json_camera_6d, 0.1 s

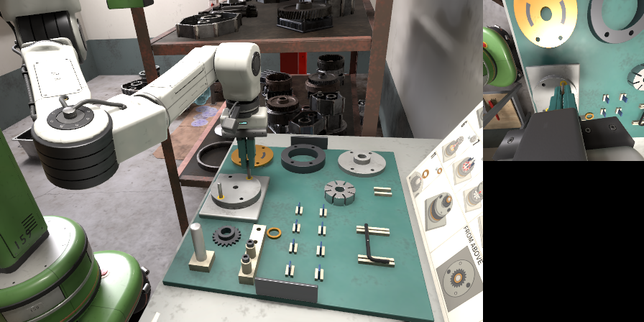R 15 1 803, 8 85 51, 99 -1 -14, 6. Base. Camera 507, -8 -85 -52
{"arm": {"position": [0.015, 0.001, 0.803], "rotation": [0.109, -0.520, 0.847, 0.991, -0.014, -0.137], "gripper": 0.006}, "base": [0.000, 0.000, 0.000]}

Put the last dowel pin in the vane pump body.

{"arm": {"position": [0.016, 0.007, 0.807], "rotation": [0.110, -0.520, 0.847, 0.991, -0.014, -0.137], "gripper": 0.000}, "base": [0.000, 0.000, 0.000]}
